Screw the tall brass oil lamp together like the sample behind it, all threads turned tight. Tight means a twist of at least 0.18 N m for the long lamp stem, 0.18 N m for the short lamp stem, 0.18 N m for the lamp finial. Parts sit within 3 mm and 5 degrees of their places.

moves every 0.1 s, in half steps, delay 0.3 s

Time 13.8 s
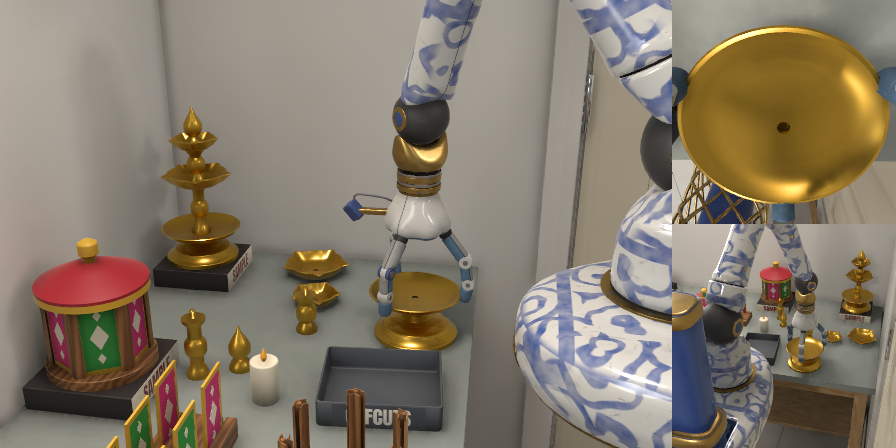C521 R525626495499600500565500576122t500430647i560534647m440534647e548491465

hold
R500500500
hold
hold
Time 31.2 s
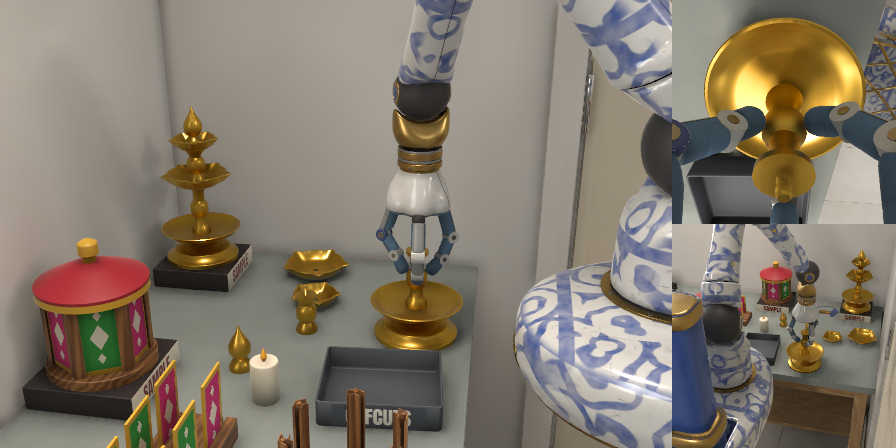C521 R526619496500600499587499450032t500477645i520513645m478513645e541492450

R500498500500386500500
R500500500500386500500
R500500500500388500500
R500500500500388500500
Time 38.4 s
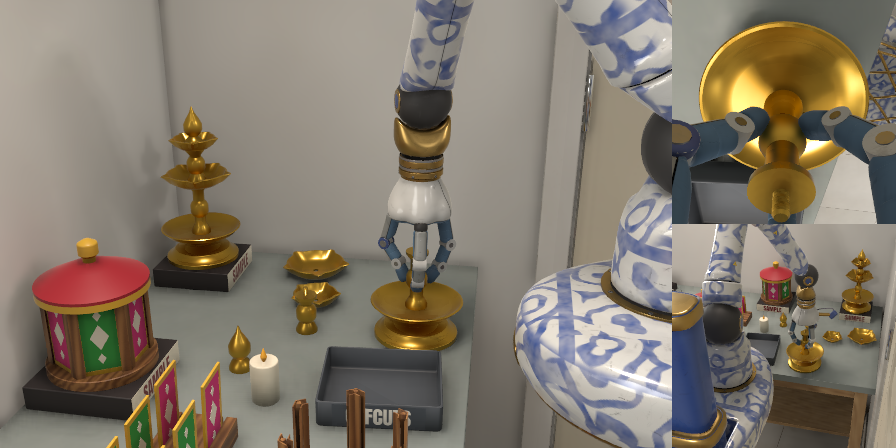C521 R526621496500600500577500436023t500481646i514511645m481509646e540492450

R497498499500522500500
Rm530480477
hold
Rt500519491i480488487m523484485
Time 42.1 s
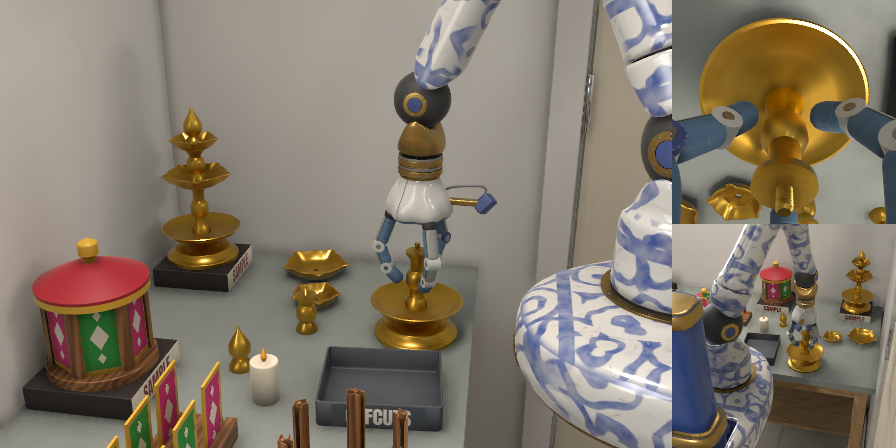C521 R526620495500600500438500422039t500473646i523514646m476513647e564488478

R500500500500390500500
R500500500500390500500
R500500500502396499500
R500500500502436499500
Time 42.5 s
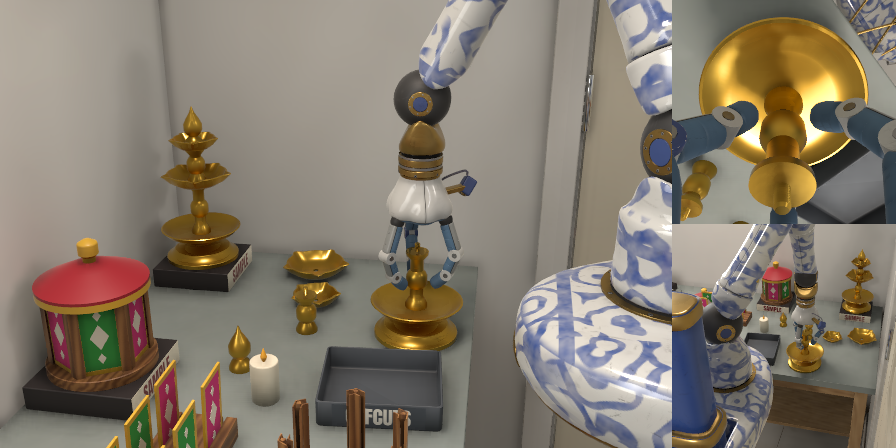C521 R526620495499600500509500400039t500473646i523514646m476513647e569489483

R500500500500478500500
hold
hold
R500500500500502500500t500503500i499499501m503499500
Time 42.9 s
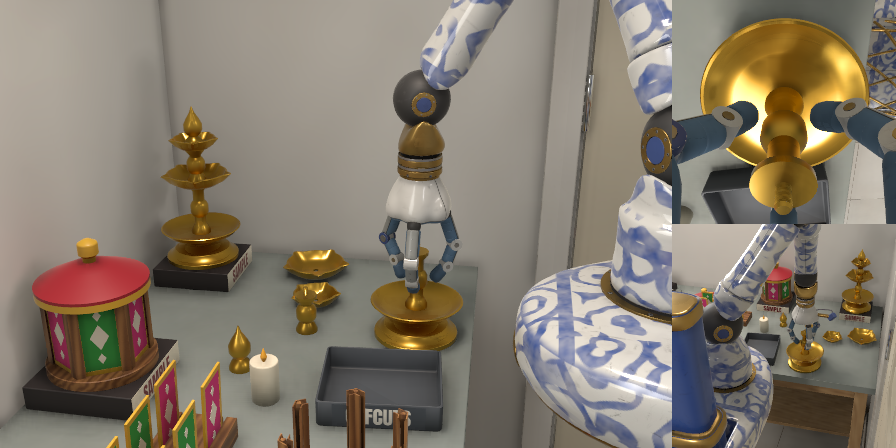C521 R525620495500600500572500431039t500473646i523514646m476513647e573491488

R500500500500504500500t500505500i497498501m504498500
Rm504498500
R500500500500504500500t500505500i495497500m504497500
R500500500500508500500t500505500i495497500m504497500
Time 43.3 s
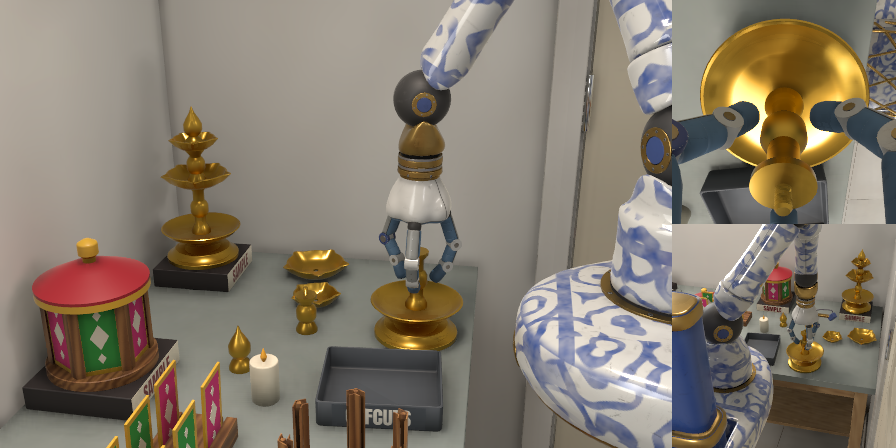C521 R525620495499600500572500430036t500475646i523514647m477513647e573491489

R500500500500514500500t500505500i495497500m505497500
R500500500500536500500t500501499i499499499m501499499
R500500500500560500500t500510495i487493493m513492493
R500502500500584500500t500519490i476486485m524486485
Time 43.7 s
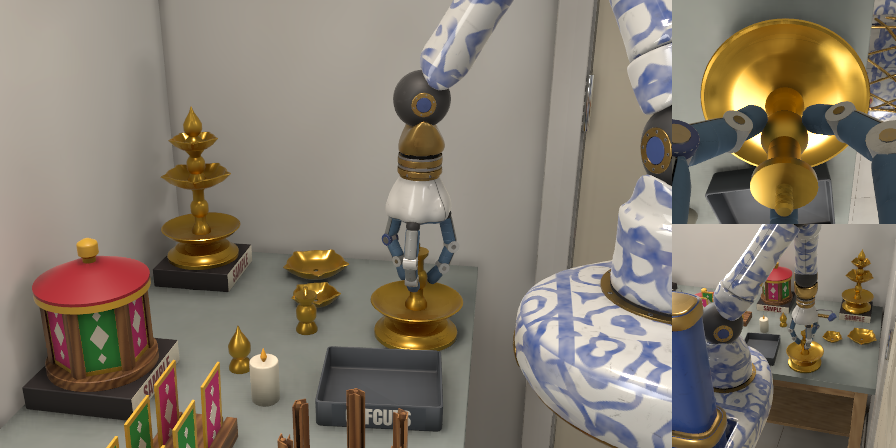C521 R525620495499600500569500428027t500479647i519511647m481511647e573491488

R500500500498600501500t500526486i469483478m531481478
R500500500498606501500
R500500500500606500500m529482479
R499500498500606500500
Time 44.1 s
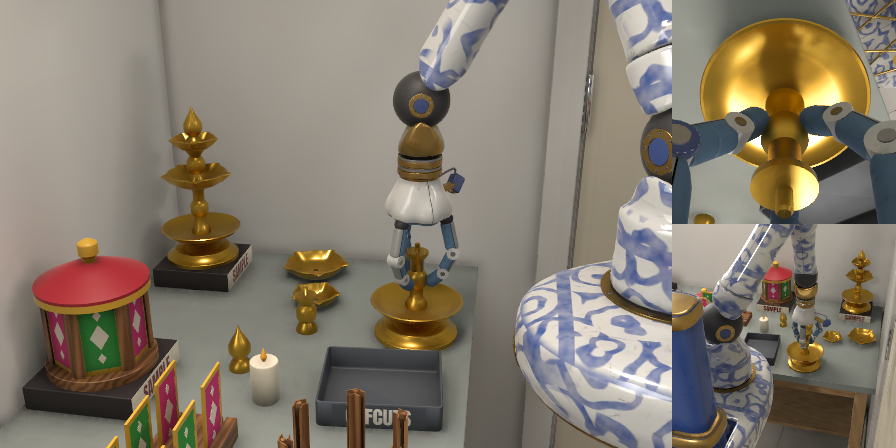C521 R525620495500600500522500402023t500481646i517510646m483510646e570490485

R499500498500608500500t500524487
R500500500500608500500
R500500500500606500500
R498500501498606501500
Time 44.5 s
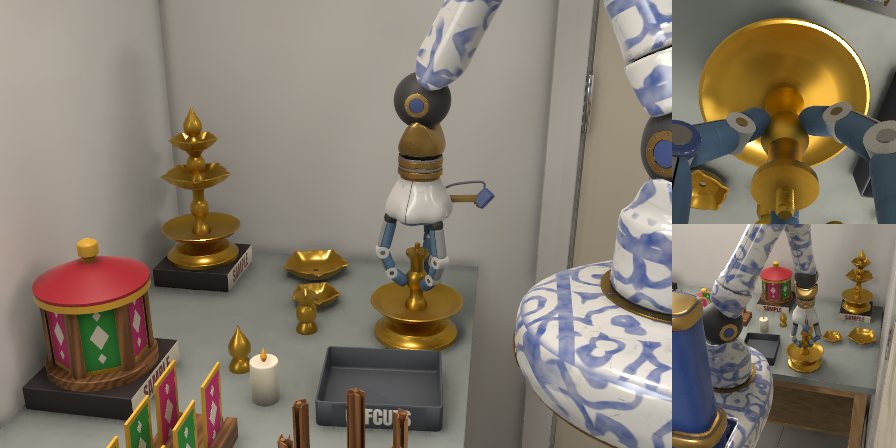C521 R526621495499600500443499418023t500481646i517510646m483510646e565488480

R498500501498606501500
R498500501500606500500
R498500501500608500500
R498500501500608500500
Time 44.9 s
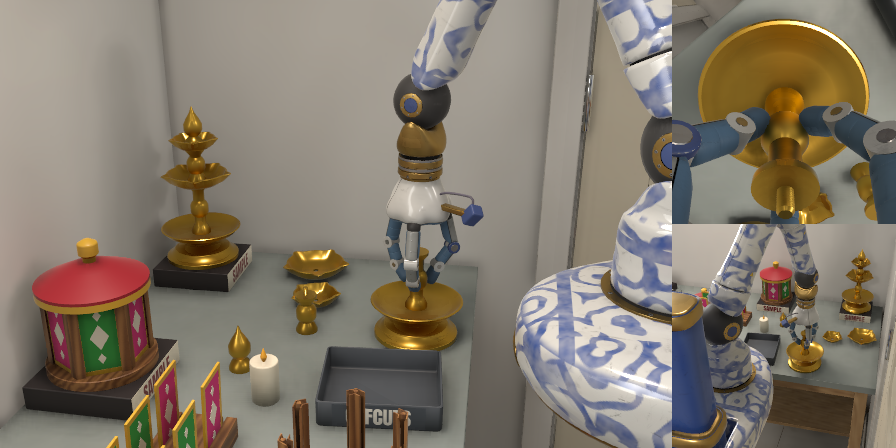C521 R526621495500600499401500486023t500481646i517510646m483510646e561488475

R498500501500606500500
R498500501501606502500
R498500501501606502500
R498500501500606500500
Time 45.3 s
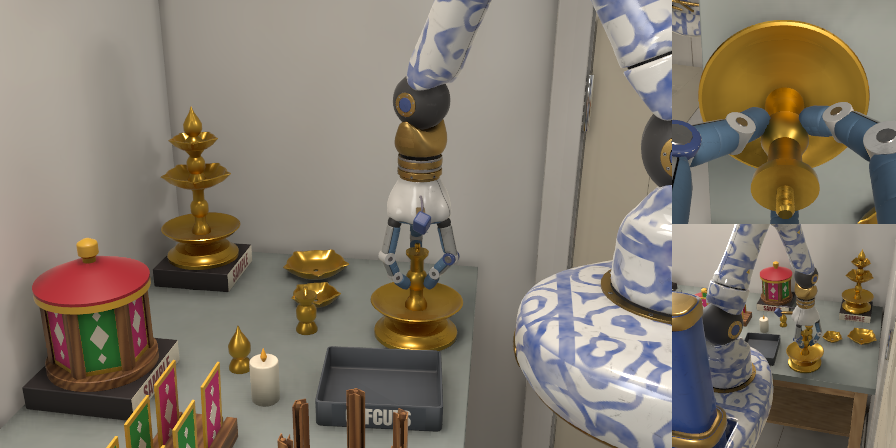C521 R526621495500600499423501563023t500481646i517510646m483510646e557487470

R498500501500606500500
R501500502500608500500t500524486m529481479
R501500502500608500500
R500500500500606500500
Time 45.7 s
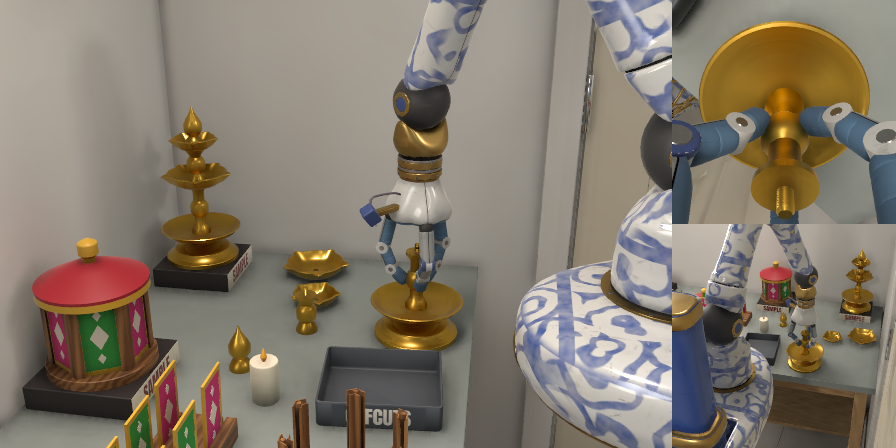C521 R526621495500600499484501599023t500481646i517510646m483510646e552488464

R500500500500606500500
R500500500500606500500
R501500502500606500500t500522488i471487482m524480482
R499500503500598500500t500524486i466488478m524477479
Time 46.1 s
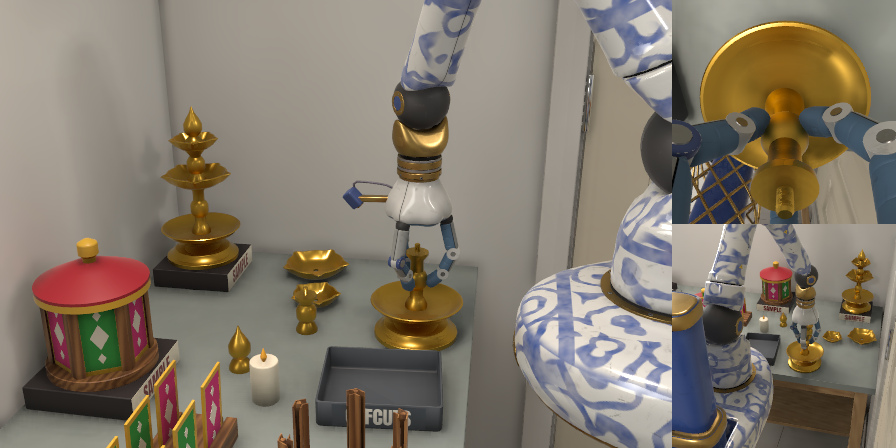C521 R526621495500600499569501572023t500481646i517509646m483511646e548489459

R501500502500584500500m524475479
R501500502500568500500i465492478m523473479
R500498500500550500500i465494479m522471479
R500498500502528499500
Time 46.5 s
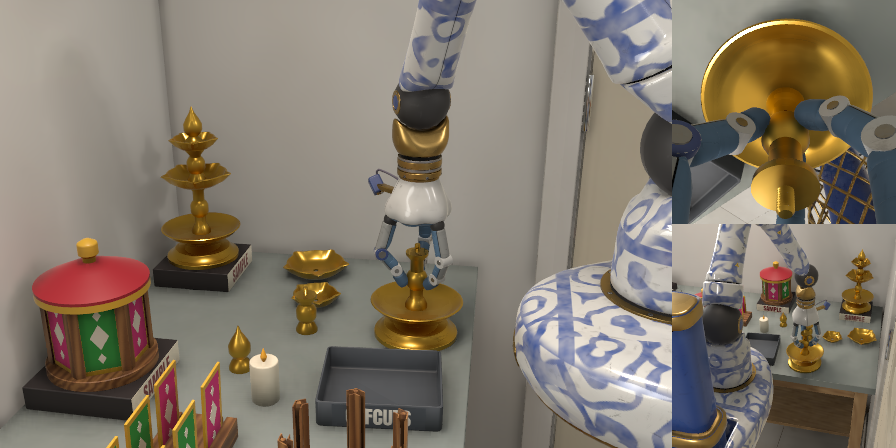C521 R526621495500600499600500504023t500482646i519505646m487515646e543491454

Ri464495479m521470479
R500500500500502500500
Ri465494479m522470478
hold
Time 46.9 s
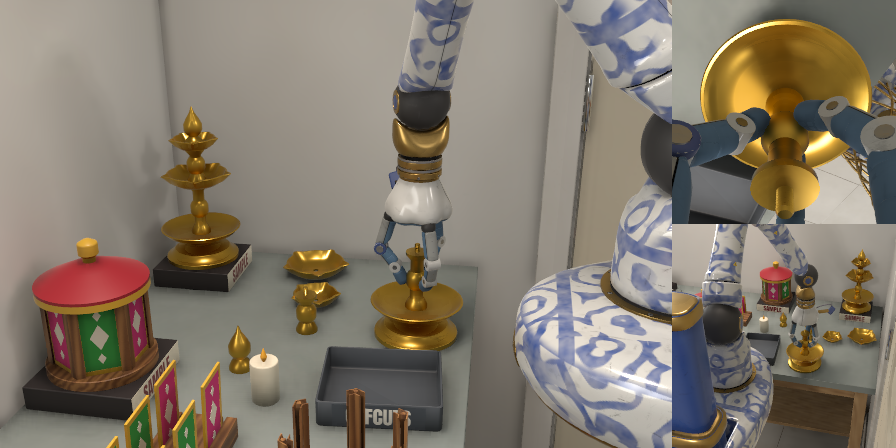C521 R526621495500600500596500474023t500482646i519505646m486514646e541492451

R500498496500502500500
R500500496500520500500
R499500496500540500500i468493480
R499500496500550500500
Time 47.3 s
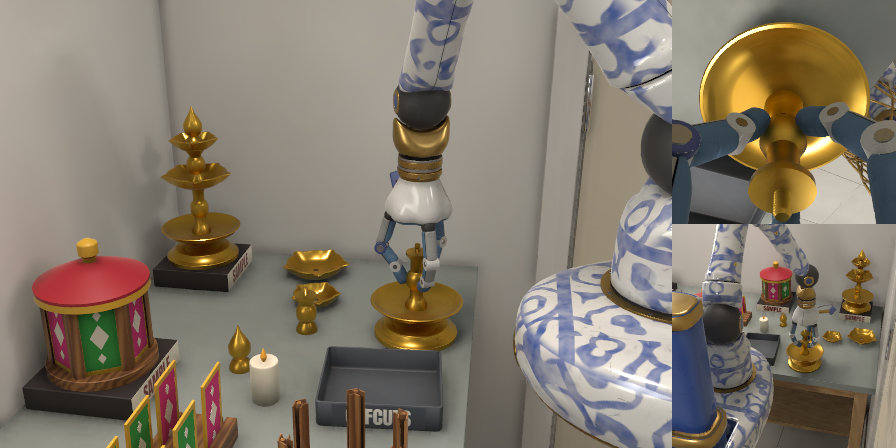C521 R526621496500600500596500473022t500481646i516508646m482512646e541492451

R499500498500548500500i466496480m523469477
R499500498500530500500t501524487i465499480m524467476
R501500497500512500500
Rt501523487i463500480m524469477
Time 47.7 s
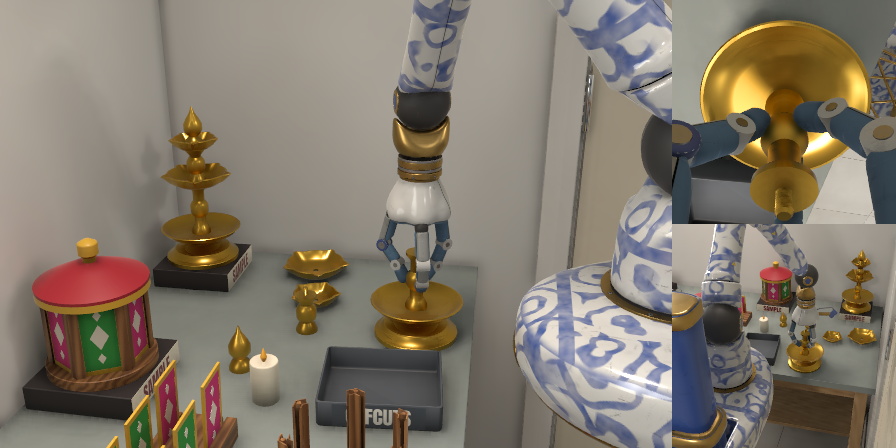C521 R526621496500600500585500447022t500482645i518505646m483512646e539493449

hold
Rt501518491i470499485m521477483
Rt500506497i490498496m507492496
Rt500499500i501500500m499500500
R501500497500500500500t500499500i500501500
Rt500499500i500502500m498500500
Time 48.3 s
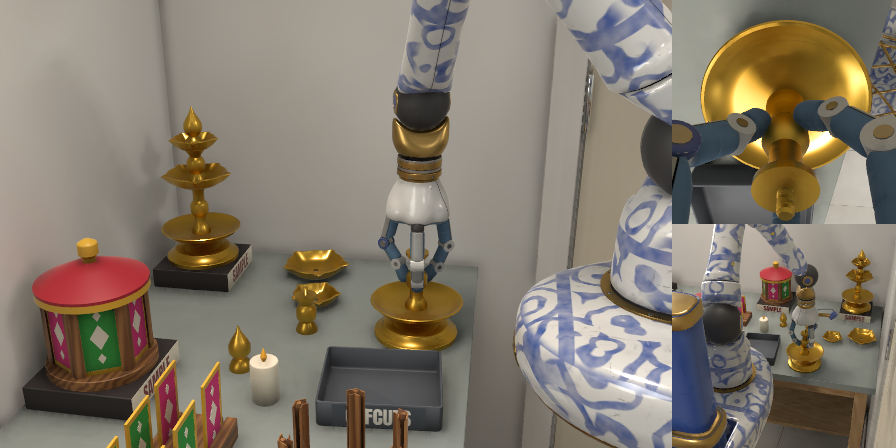C521 R526621496500600500580500440023t500482645i519505646m484512646e538494448

Rt500499500i500503500m498501500
R500496500500498500500t500495500i504506500m495502500
R500478500500500500500t500491500i506508500m493502500
R500454500500504500500t500492500i505508500
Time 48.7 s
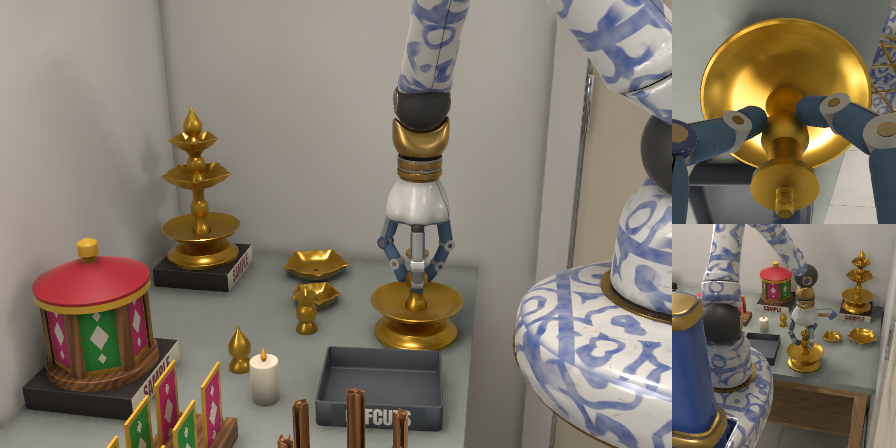C521 R526621495500600500580500440028t500479646i522505646m482513646e538494448

R502436499i502505500
R502430499m498500500
R500444500i499501500
R500464500
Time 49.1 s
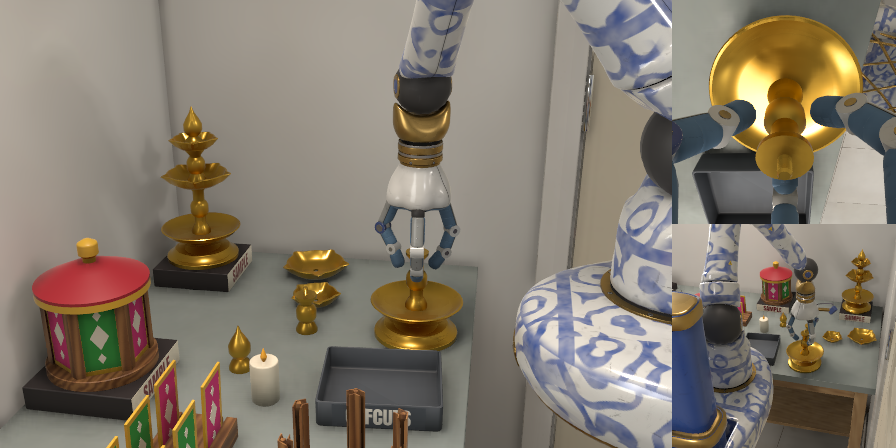C521 R526616495500600500580500440041t500471646i526512646m476515646e541491445

R500482500
hold
hold
hold
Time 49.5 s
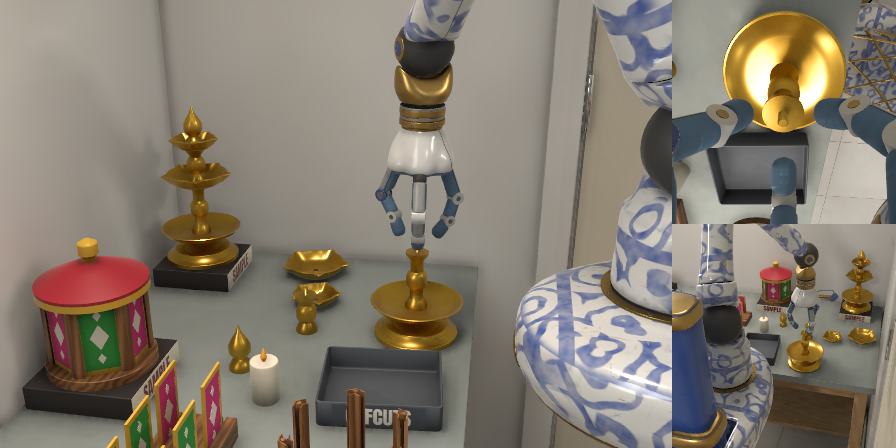C521 R526604495500600500579500439044t500470646i526515646m474515646e549486440

R497480503501490502500t500494500i506503500m494504500
R493462509504480505500t500488500i510506500m489506500
R487454520513468510500t500484500i514508500m485508500
R478454532519456516500t500483500i516509500m484509500
